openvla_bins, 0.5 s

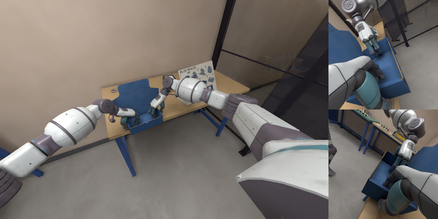R -50 36 908, 0 75 66, -88 32 -36, 20, tips 22 43 151, 29 82 154, 5 83 154. L -235 108 842, 0 75 67, -77 43 -48, 63, tips 22 -17 153, 29 -100 155, 5 -100 155. Base. Head -25 42. Camera 664, 0 -75 -67

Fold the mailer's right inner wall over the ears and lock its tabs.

125 133 130 142 144 109 0 128 131 127 128 126 127 128 126 127 128 128 128 128 128 128 126 128 128 128 129 129 128 129 129 127 128 128 128 128 128
